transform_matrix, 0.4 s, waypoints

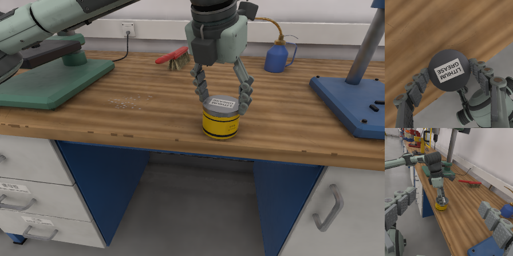R 400 -245 315, 48 85 -21, 87 -49 -1, 116. L 537 4 76, 30 -14 -94, -45 -89 -1, 79. Camera 156 13 265, 81 12 -57, 14 -99 0
right matrix: 0.107 0.870 0.481 0.400 0.179 -0.493 0.852 -0.245 0.978 -0.005 -0.208 0.315; gripper: 0.116
left matrix: 0.839 -0.454 0.301 0.537 -0.431 -0.891 -0.143 0.004 0.333 -0.010 -0.943 0.076; gripper: 0.079

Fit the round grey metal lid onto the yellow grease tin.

right matrix: 0.107 0.870 0.481 0.400 0.179 -0.492 0.852 -0.245 0.978 -0.005 -0.208 0.314
left matrix: 0.839 -0.453 0.302 0.537 -0.430 -0.891 -0.143 0.004 0.334 -0.010 -0.943 0.074; gripper: 0.105
